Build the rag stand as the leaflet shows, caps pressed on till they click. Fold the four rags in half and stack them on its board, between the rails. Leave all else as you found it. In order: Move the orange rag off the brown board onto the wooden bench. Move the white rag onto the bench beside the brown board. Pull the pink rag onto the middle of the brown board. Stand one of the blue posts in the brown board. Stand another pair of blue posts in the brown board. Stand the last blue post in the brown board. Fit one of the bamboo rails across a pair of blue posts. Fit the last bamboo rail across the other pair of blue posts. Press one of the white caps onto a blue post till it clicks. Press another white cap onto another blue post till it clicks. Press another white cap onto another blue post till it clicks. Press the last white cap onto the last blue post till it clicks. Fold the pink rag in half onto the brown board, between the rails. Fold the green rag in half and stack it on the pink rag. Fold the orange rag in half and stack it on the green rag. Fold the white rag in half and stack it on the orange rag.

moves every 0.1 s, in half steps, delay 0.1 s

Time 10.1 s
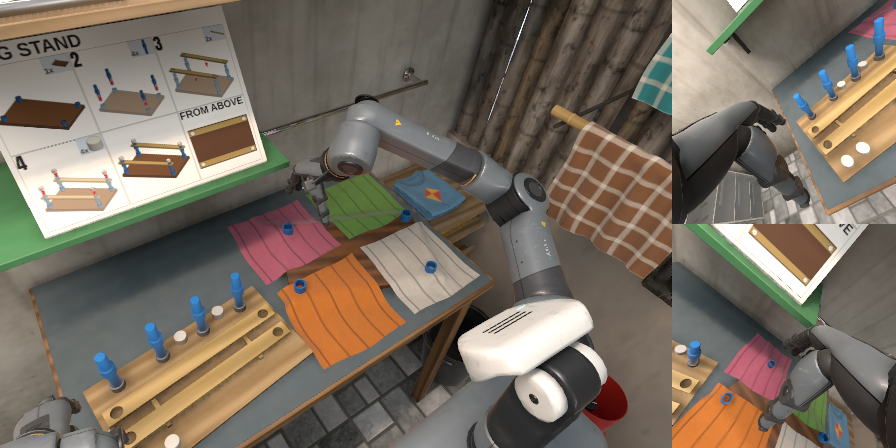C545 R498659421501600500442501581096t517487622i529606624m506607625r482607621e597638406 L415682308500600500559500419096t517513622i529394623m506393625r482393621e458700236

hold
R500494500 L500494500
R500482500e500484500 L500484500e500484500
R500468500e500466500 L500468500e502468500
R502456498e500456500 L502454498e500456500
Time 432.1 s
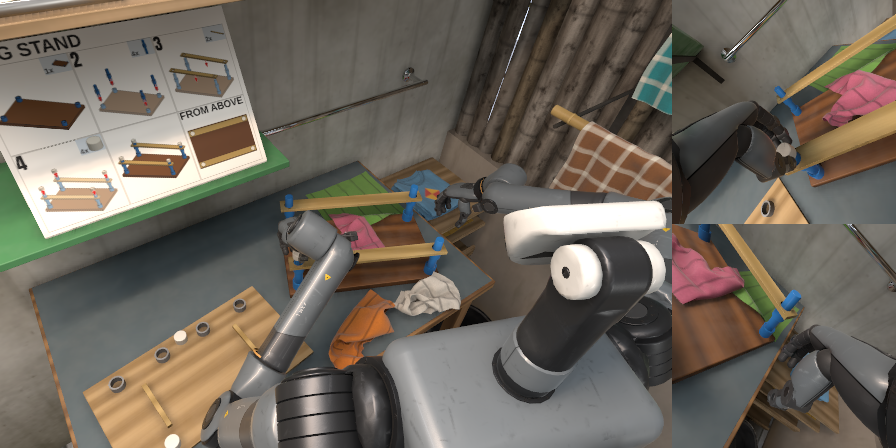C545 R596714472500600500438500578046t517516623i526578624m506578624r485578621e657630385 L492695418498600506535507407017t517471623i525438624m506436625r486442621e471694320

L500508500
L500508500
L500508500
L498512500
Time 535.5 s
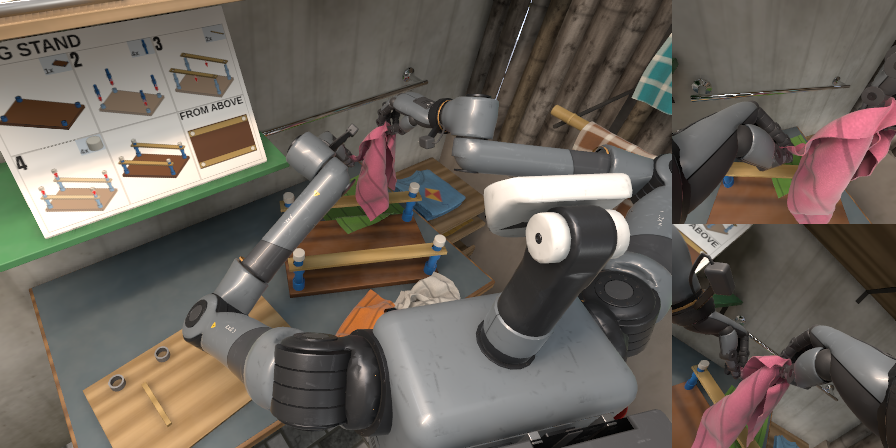C545 R539635453475591534447457573000t516555619i525567624m506569623r486566621e652616395 L518658459564571531544500410000t515460624i524448625m506454624r487453621e459673355

Rt501468504i501510501m500509501r499511500
Rt501463503i501513501r499509500
Rt500475502i501508501
Rt499488500r500502500
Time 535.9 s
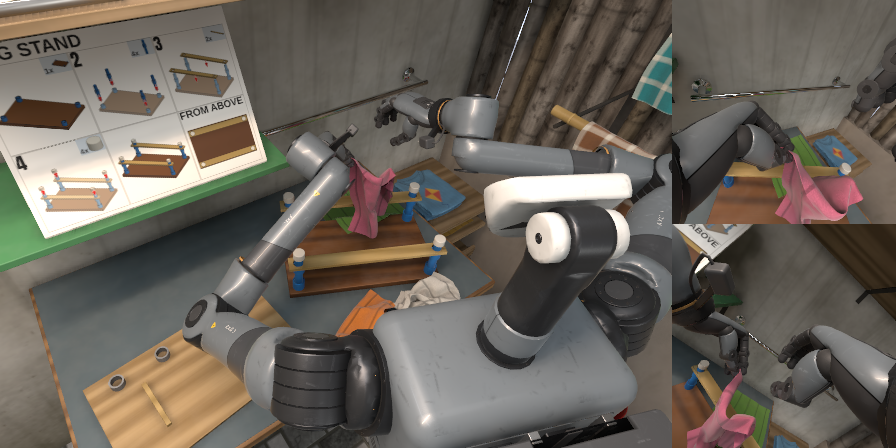C545 R539635453475590534447457573043t517519623i526578625m506577624r485578621e652616395 L518658459564571531544500410000t515460624i524449625m506454624r487453621e459673355

Rt499497500
hold
hold
hold
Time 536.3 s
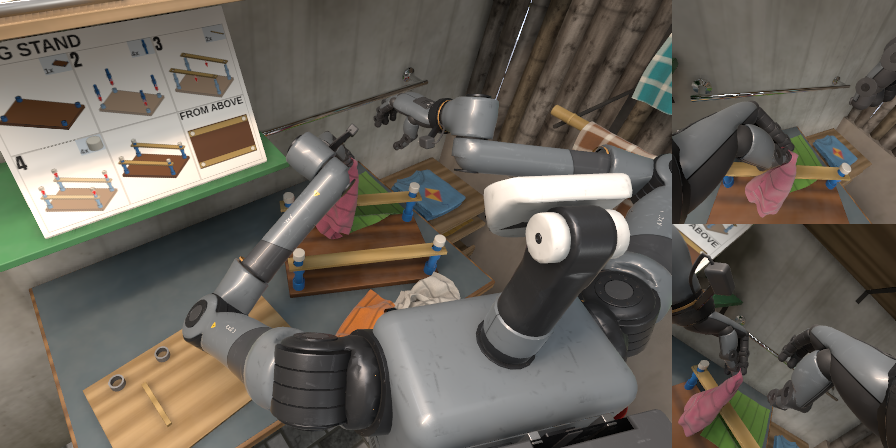C545 R539635453475591534447457573046t517516623i526578625m506578624r485578621e652616395 L518658459564571531544500410000t515459624i524449625m506454624r487453621e459673355

hold
hold
hold
hold
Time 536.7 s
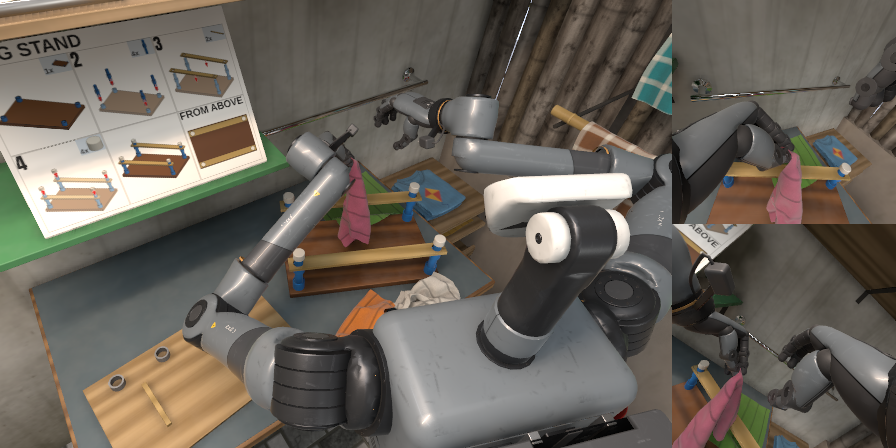C545 R539635453475591534447457573046t517516623i526578625m506578624r485578621e652616395 L518658459564571531544500410000t515459624i524449625m506454624r487453621e459673355

R510498497498502502500
R524498494496502502500
R541500491494504502500 L502496496500502504500
R551500489492506503500 L503490490499504510500m500507496
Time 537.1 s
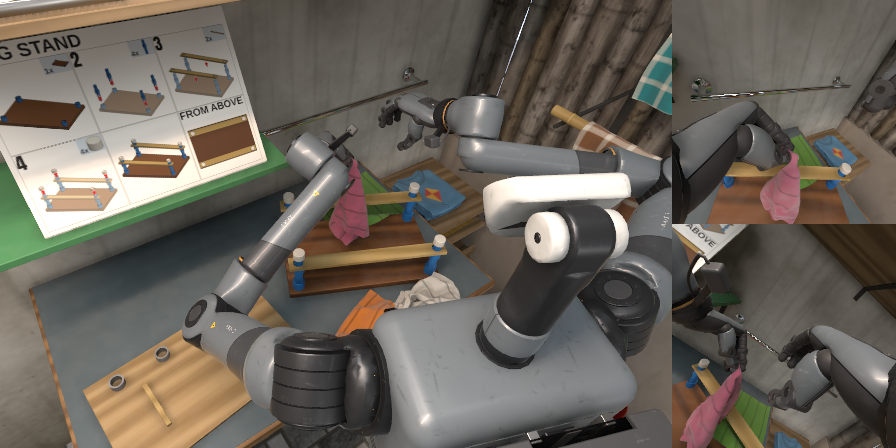C545 R543634452475591533448458574046t517516623i526578625m506578624r485578621e654615394 L518658459564571531544500410000t515459624i524449625m506454624r487453621e459673355

R555502487490506505500 L505484484499504516500
R553508487490506505500 L505482482497506520500
R551518489488506507500 L505480480497506522500
R549524491485506509500 L505480480497506522500
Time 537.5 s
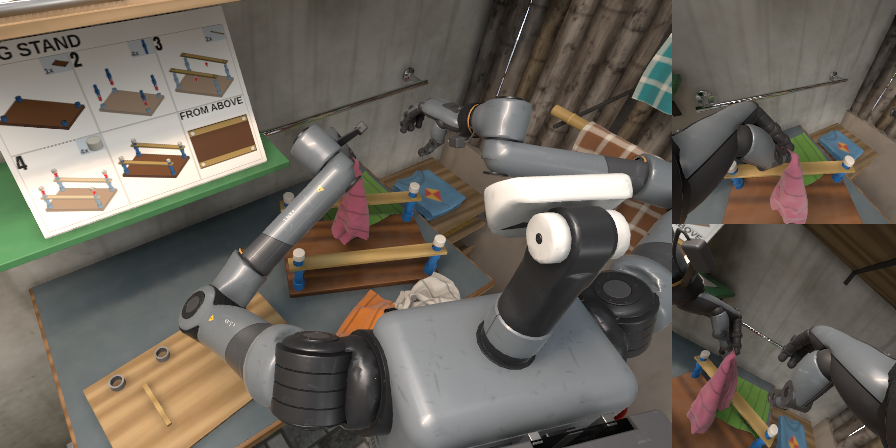C545 R554636450472592527453462580046t517516623i526578625m506578624r485578621e662613385 L519655456555579527540504408000t515459624i524449625m506454624r487453621e458669357

R545530493483508509500 L505480482497506522500
R539536492483508509500 L503480486497506522500
R536540494483508511500 L501482488497506522500
R534540494483508511500 L501482488497506522500
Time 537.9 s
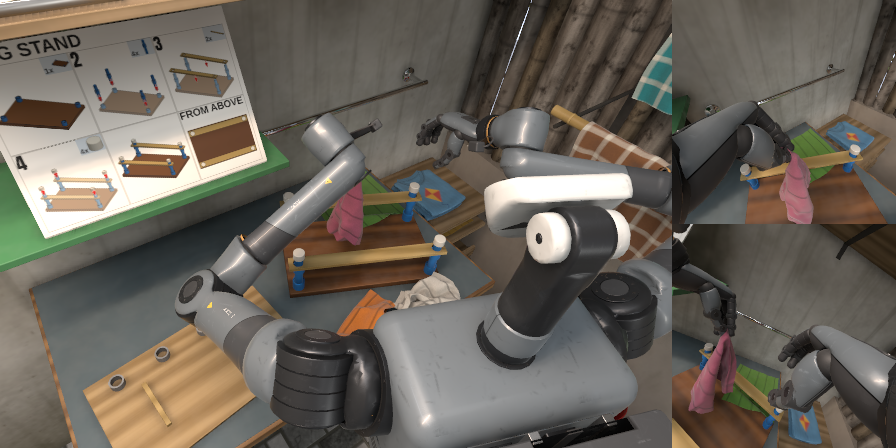C545 R563643448467593518461469586046t517516623i526578625m506578624r485578621e669612375 L519651452543587524535508407000t515459624i524449625m506454624r487453621e457663360

R534542494483508511500 L501480490497504522500e495464518
R534540494483510513500 L500482492497504522500
R530540496483510513500 L498484494497504522500
R524540498485510513500 L496482496499504522500
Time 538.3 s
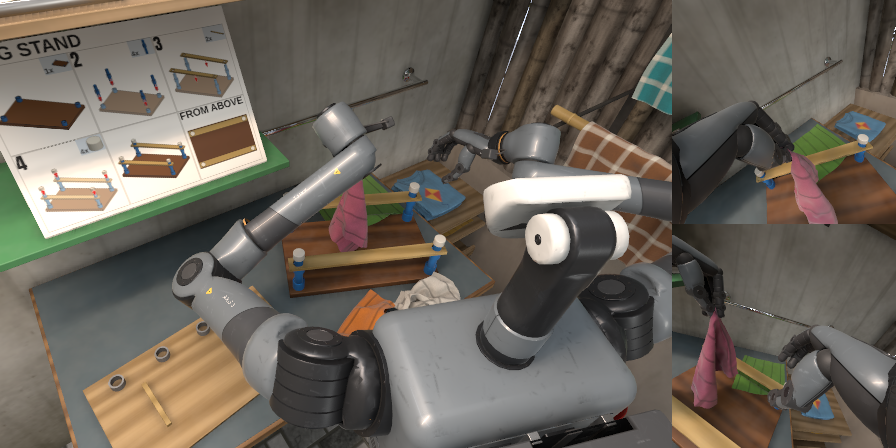C545 R571652446459591509470477592046t517516623i526578625m506578624r485578621e673612368 L519648450528594520530511405000t515459624i524449625m506454624r487453621e456656364

R518542497485510513500 L496484498499504522500
R514540497485510513500 L496484498497502522500
R512540499487510513500 L496484498497502522500
R510538501487512513500 L498484498499504522500
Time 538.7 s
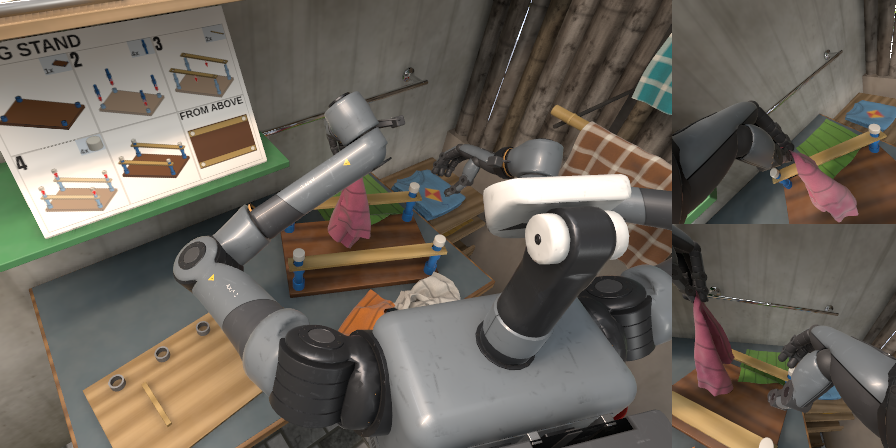C545 R574660445450587503479485596046t517516623i526578625m506578624r485578621e674612364 L518644449513598518526514404000t515459624i524448625m506454624r487453621e457649367

R506538500487512513500 L496484498499504522500
R504538500489512513500 L496484500499502522500
R502538500489512513500 L496488500499502520500
R502538500489512515500 L498488498499502518500
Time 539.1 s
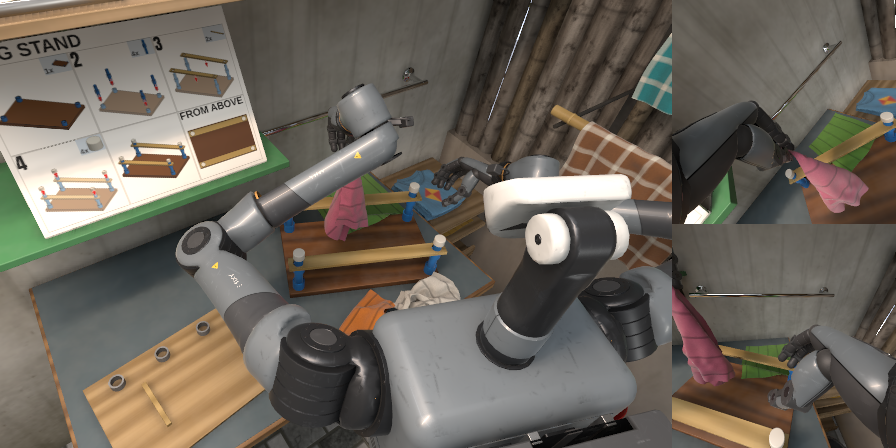C545 R575669445442581500489492599046t517516623i526578625m506578624r485578621e675614364 L516641449497599517521517404000t515459624i524448625m506454624r487453621e458643370

R502536500489512513500 L498490498497502514500
R500530500491510511500 L498494500498502508500
R500520500494508508500 L498498500500500504500
R500514498496504506500e500500502
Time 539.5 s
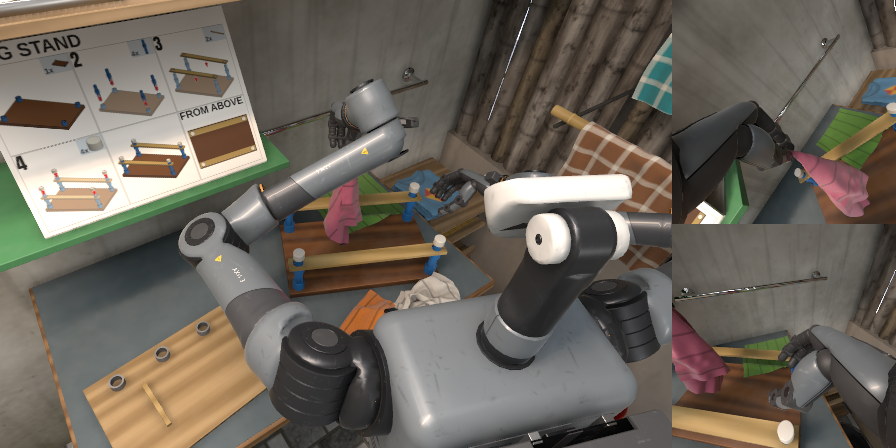C545 R575676445434576499497499600046t517516623i526578625m506578624r485578621e675618365 L516639449489598515518517403000t515459624i524448625m506454624r487453621e459640372

R500508498498502504500
hold
hold
hold
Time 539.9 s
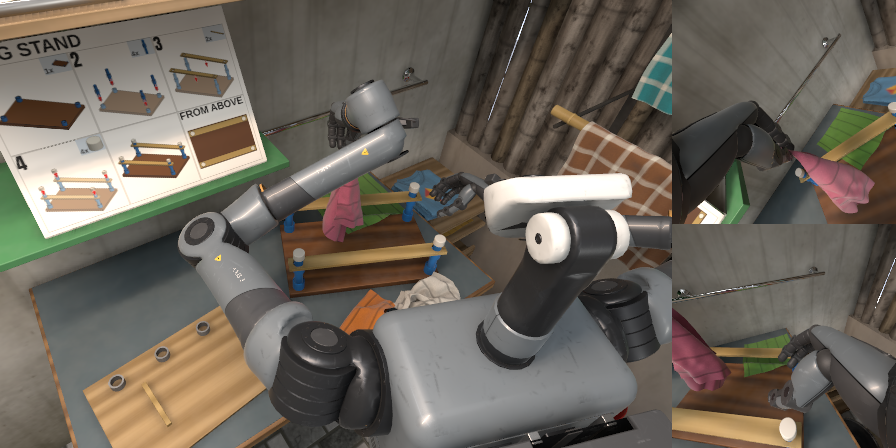C545 R575677445433574499499500600046t517516623i526578625m506578624r485578621e675618366 L516639449488598515519517403000t515459624i524448625m506454624r487453621e459640372

hold
hold
L500498500
hold
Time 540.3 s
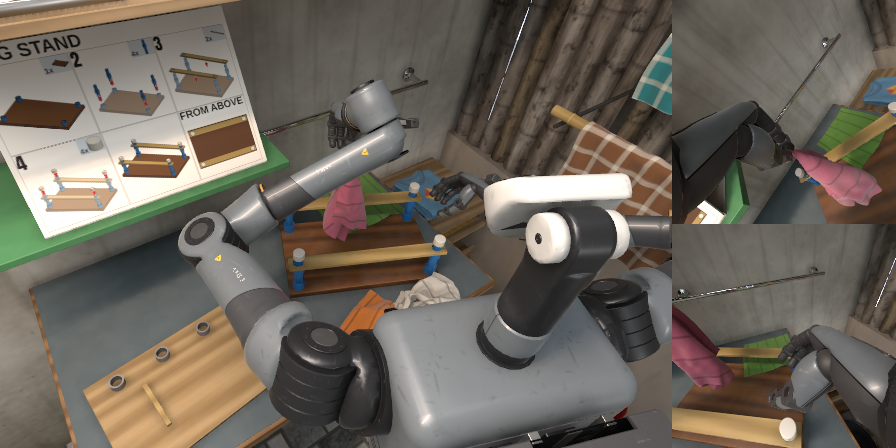C545 R575677445433574499499500600046t517516623i526578625m506578624r485578621e675618366 L516639449488598515519517403000t515459624i524448625m506454624r487453621e459640372

hold
hold
hold
hold
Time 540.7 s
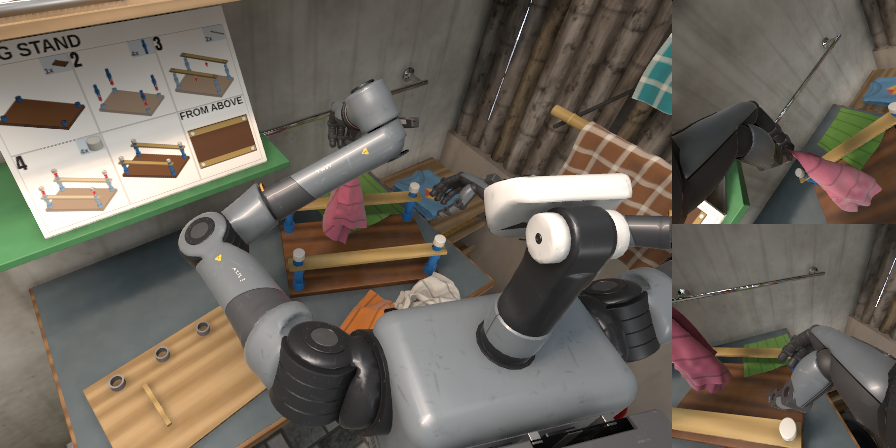C545 R575677445433574499499500600046t517516623i526578625m506578624r485578621e675618366 L516639449488598515519517403000t515459624i524448625m506454624r487453621e460640372

hold
hold
hold
hold
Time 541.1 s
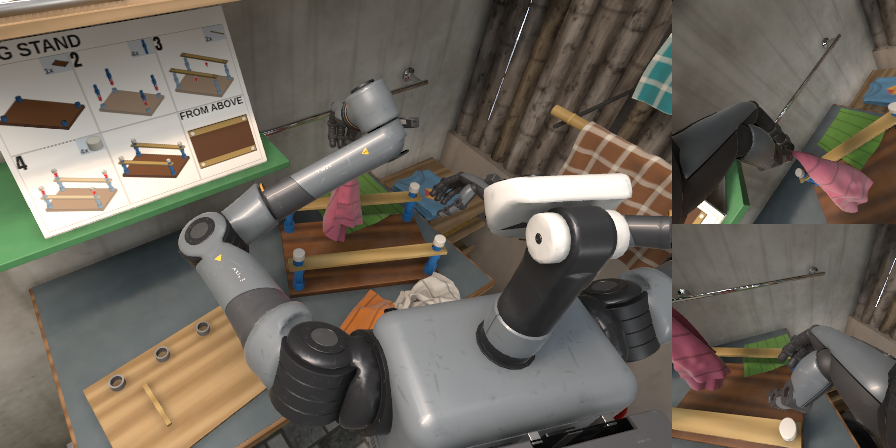C545 R575677445433574499499500600046t517516623i526578625m506578624r485578621e675618366 L516639449488598515519517403000t515459624i524448625m506454624r487453621e460640372

hold
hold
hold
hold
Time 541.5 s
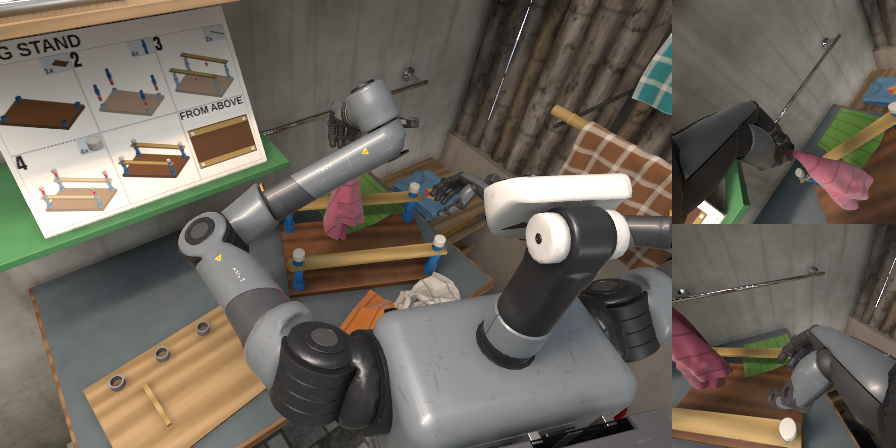C545 R575677445433574499499500600046t517516623i526578625m506578624r485578621e675618366 L516639449488598515519517403000t515459624i524448625m506454624r487453621e460640372

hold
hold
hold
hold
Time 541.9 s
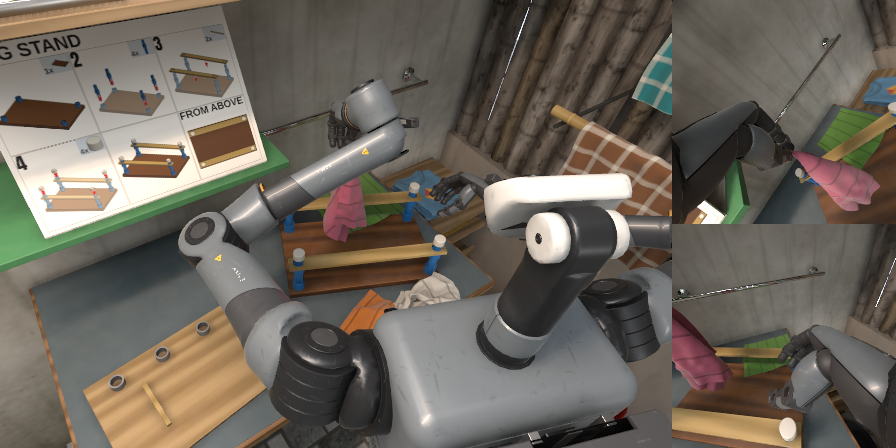C545 R575677445433574499499500600046t517516623i526578625m506578624r485578621e675618366 L516639449488598515519517403000t515459624i524448625m506454624r487453621e460640372

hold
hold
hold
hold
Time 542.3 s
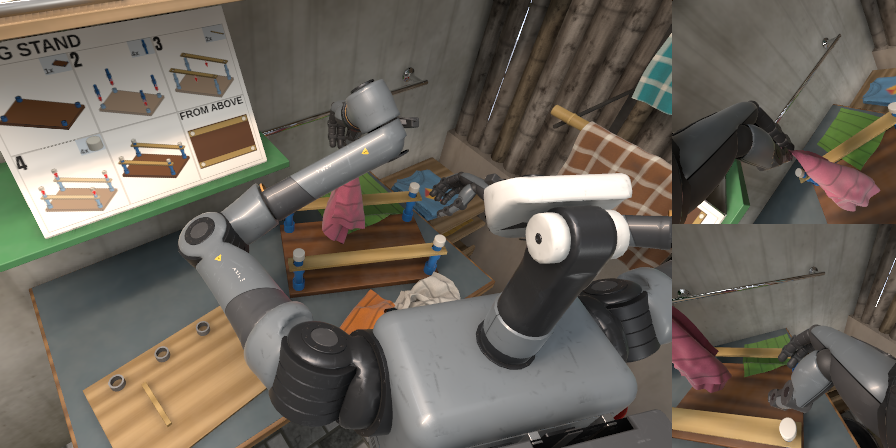C545 R575677445433574499499500600046t517516623i526578625m506578624r485578621e675618366 L516639449488598515519517403000t515459624i524448625m506454624r487453621e460640372

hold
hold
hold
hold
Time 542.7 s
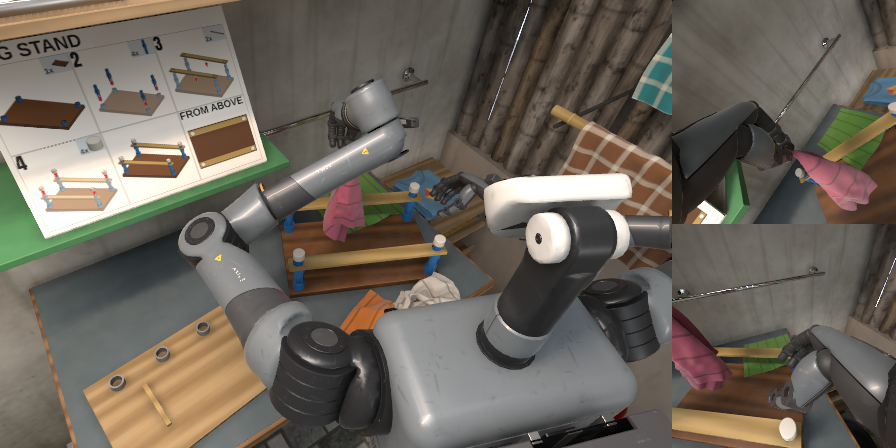C545 R575677445433574499499500600046t517516623i526578625m506578624r485578621e675618366 L516639449488598515519517403000t515459624i524448625m506454624r487453621e460640372

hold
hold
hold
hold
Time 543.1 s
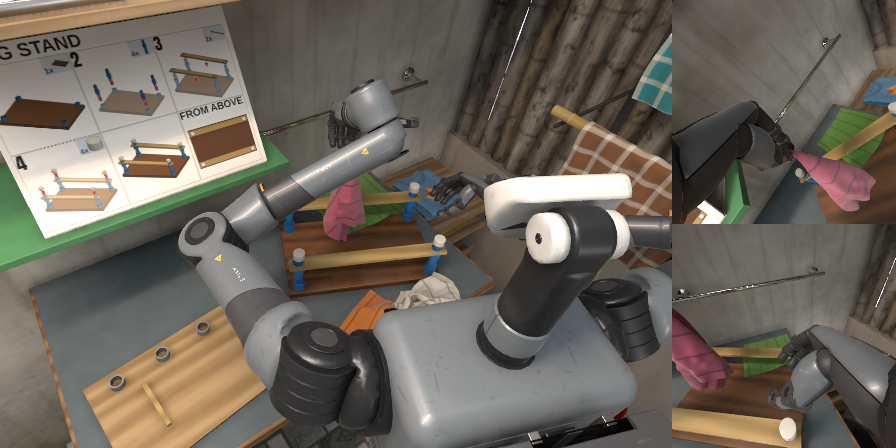C545 R575677445433574499499500600046t517516623i526578625m506578624r485578621e675618366 L516639449488598515519517403000t515459624i524448625m506454624r487453621e460640372

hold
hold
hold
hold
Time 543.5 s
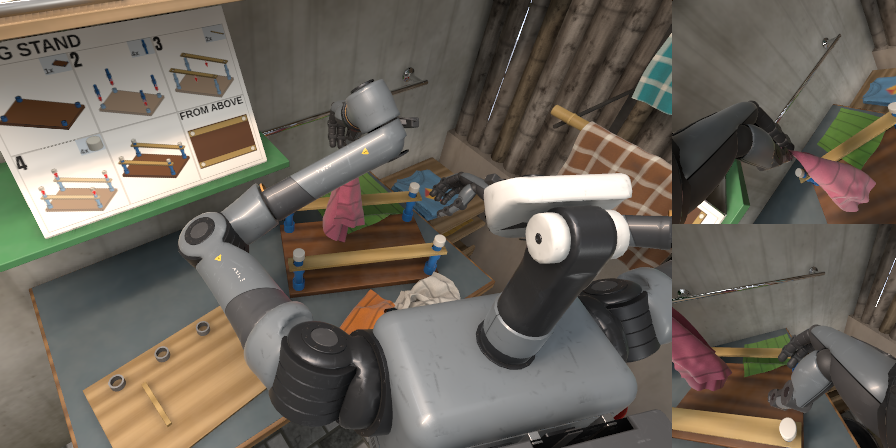C545 R575677445433574499499500600046t517516623i526578625m506578624r485578621e675618366 L516639449488598515519517403000t515459624i524448625m506454624r487453621e460640372

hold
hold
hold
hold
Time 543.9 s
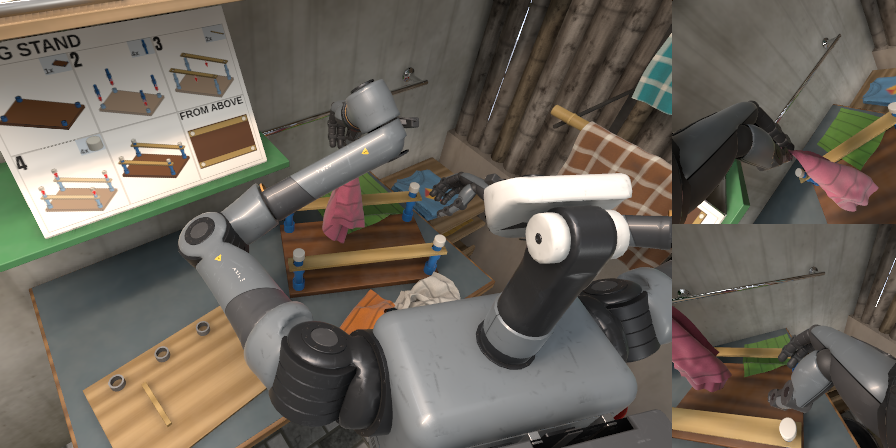C545 R575677445433574499499500600046t517516623i526578625m506578624r485578621e675618366 L516639449488598515519517403000t515459624i524448625m506454624r487453621e460640372

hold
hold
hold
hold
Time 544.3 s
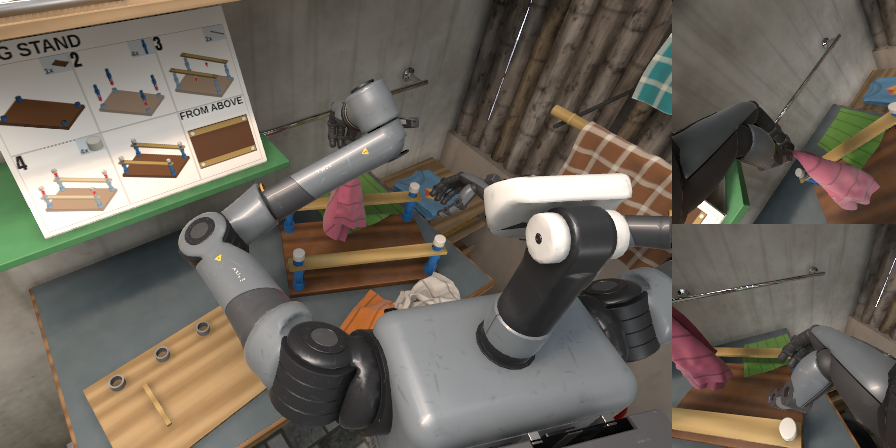C545 R575677445433574499499500600046t517516623i526578625m506578624r485578621e675618366 L516639449488598515519517403000t515459624i524448625m506454624r487453621e460640372

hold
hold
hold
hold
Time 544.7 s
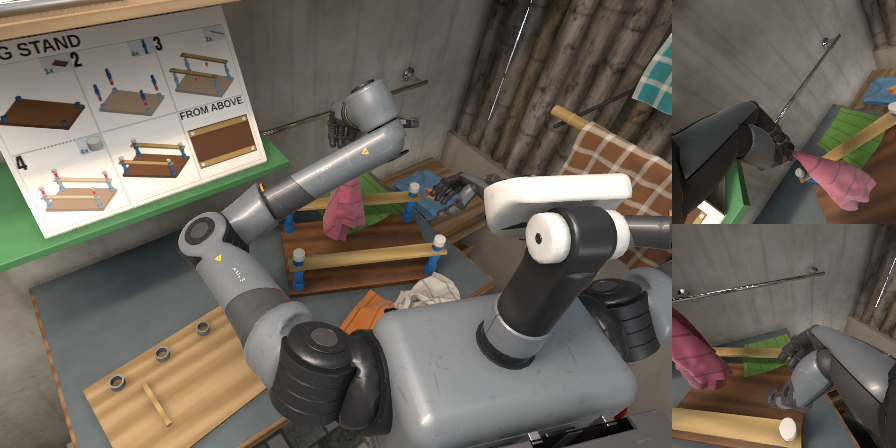C545 R575677445433574499499500600046t517516623i526578625m506578624r485578621e675618366 L516639449488598515519517403000t515459624i524448625m506454624r487453621e460640372

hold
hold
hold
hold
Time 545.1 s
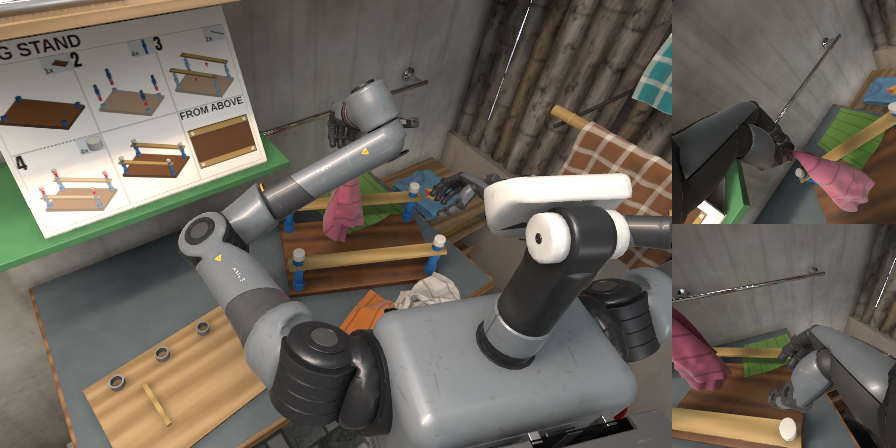C545 R575677445433574499499500600046t517516623i526578625m506578624r485578621e675618366 L516639449488598515519517403000t515459624i524448625m506454624r487453621e460640372

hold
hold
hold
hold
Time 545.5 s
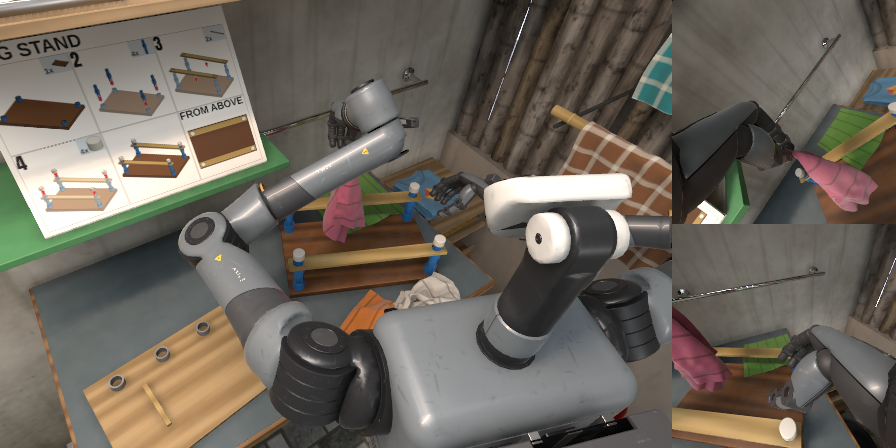C545 R575677445433574499499500600046t517516623i526578625m506578624r485578621e675618366 L516639449488598515519517403000t515459624i524448625m506454624r487453621e460640372

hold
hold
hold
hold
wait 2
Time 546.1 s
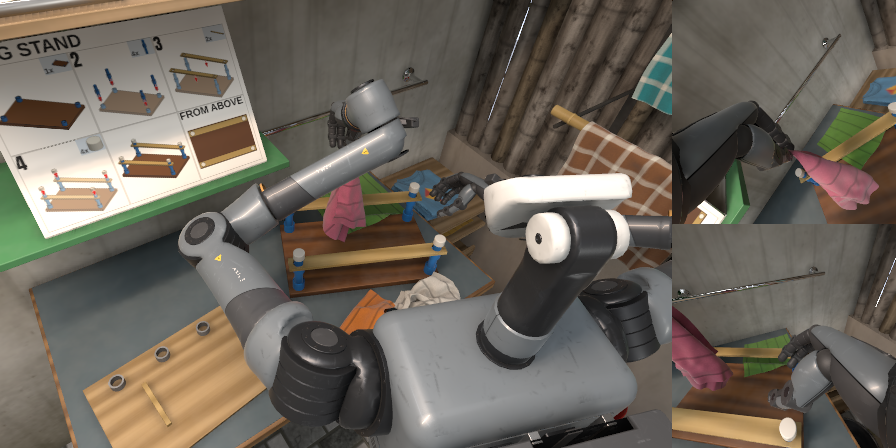C545 R575677445433574499499500600046t517516623i526578625m506578624r485578621e675618366 L516639449488598515519517403000t515459624i524448625m506454624r487453621e460640372

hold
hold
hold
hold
